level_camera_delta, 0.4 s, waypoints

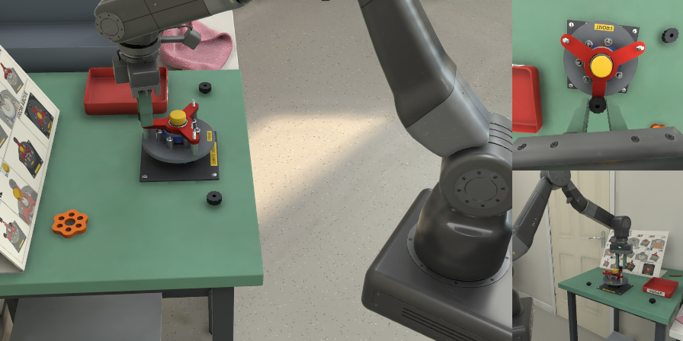R -171 767 1062, 0 100 0, 25 0 -97, 25. Base. Camera 1705, 2 64 77, 100 -3 0

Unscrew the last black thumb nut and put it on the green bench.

R501500500500392500495 B500500500
